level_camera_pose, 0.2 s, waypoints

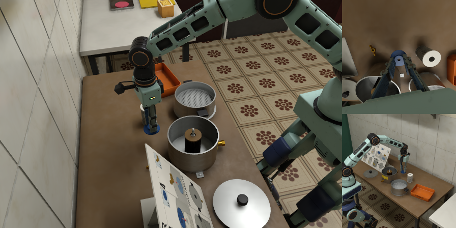R -90 662 635, 1 100 0, -41 0 91, 27. Camera 761, -2 70 72, 100 3 0
R477665409501600500459500591027

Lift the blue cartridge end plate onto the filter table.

R475681410500600500459500591017
